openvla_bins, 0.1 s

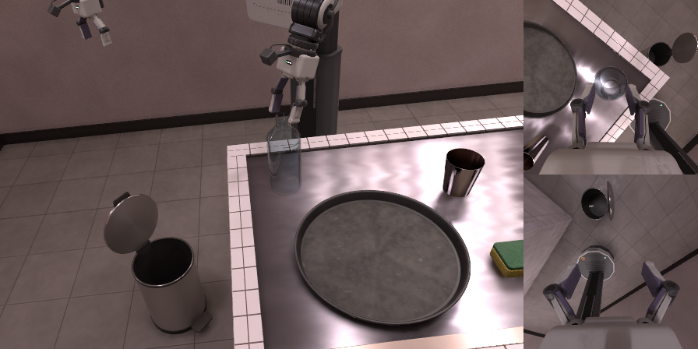R -494 -399 1253, 7 76 64, -76 -38 52, 96. L 51 -139 924, -23 88 43, -64 -46 61, 52. Camera 1643, -6 -77 -64

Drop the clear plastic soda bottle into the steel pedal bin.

128 128 128 128 128 128 255 128 128 129 128 128 128 137
